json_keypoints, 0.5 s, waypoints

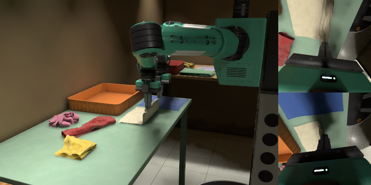R 429 48 99, 0 1 -100, -100 1 0, 2. L 429 236 98, 1 0 -100, -100 0 -1, 2. Base. Camera 19 1396 489, 35 -90 -26, -93 -36 -1
{"right": {"points": [428.9, 46.7, 219.0, 440.0, 47.9, 99.0, 417.9, 48.1, 99.0]}, "left": {"points": [428.0, 236.2, 218.2, 418.4, 235.9, 98.1, 440.4, 235.9, 98.4]}, "base": [0.0, 0.0, 0.000]}

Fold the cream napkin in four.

{"right": {"points": [476.0, 45.3, 227.7, 488.1, 45.6, 107.7, 464.0, 45.9, 107.7]}, "left": {"points": [471.5, 233.4, 227.2, 460.8, 234.9, 107.1, 483.9, 234.7, 107.3]}, "base": [-0.6, 0.0, 0.000]}
